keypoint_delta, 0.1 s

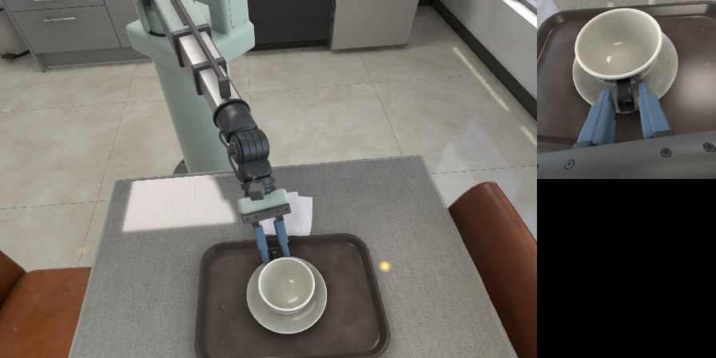R -15 656 361, 21 63 -75, -96 0 -27, 30. Camera 706, -3 76 65, 100 4 0

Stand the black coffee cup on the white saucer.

R500500500504500501496500499
